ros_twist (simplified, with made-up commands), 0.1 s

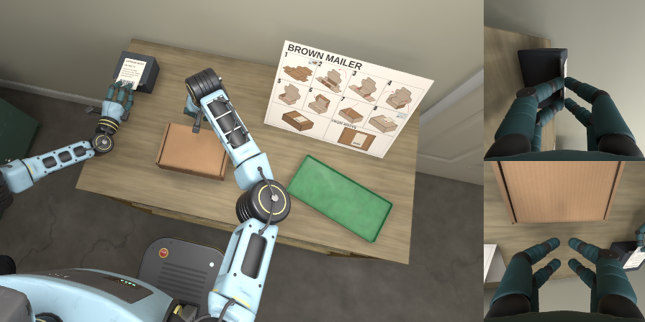R 602 -42 979, 13 18 -98, -5 98 17, 11, tips 19 -14 131, 19 14 131, -19 14 131, -19 -14 131. L 664 252 902, 99 1 -11, 11 0 99, 0, tips 19 5 131, 19 -6 131, -19 -6 130, -19 6 130. Base. Camera 238 -248 1840, 27 6 -96, 22 -97 0

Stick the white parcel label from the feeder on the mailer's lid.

right_twist: {linear: {x: 0.000, y: 0.000, z: 0.000}, angular: {x: 0.00, y: 0.00, z: 0.00}}
right_gripper: {position: 0.012}
right_thumb: {thumb_x: 0.000, thumb_y: 0.000, thumb_z: 0.000}
right_index: {index_x: 0.000, index_y: 0.000, index_z: 0.000}
right_middle: {middle_x: 0.000, middle_y: 0.000, middle_z: 0.000}
right_ring: {ring_x: 0.000, ring_y: 0.000, ring_z: 0.000}
left_twist: {linear: {x: -0.001, y: 0.001, z: 0.112}, angular: {x: -0.04, y: 0.15, z: 0.00}}
left_gripper: {position: 0.000}
left_thumb: {thumb_x: 0.000, thumb_y: 0.000, thumb_z: 0.000}
left_index: {index_x: 0.000, index_y: 0.000, index_z: 0.000}
left_middle: {middle_x: 0.000, middle_y: 0.000, middle_z: 0.000}
left_ring: {ring_x: 0.000, ring_y: 0.000, ring_z: 0.000}
cmd_vel: {linear: {x: 0.000, y: 0.000}, angular: {z: 0.00}}
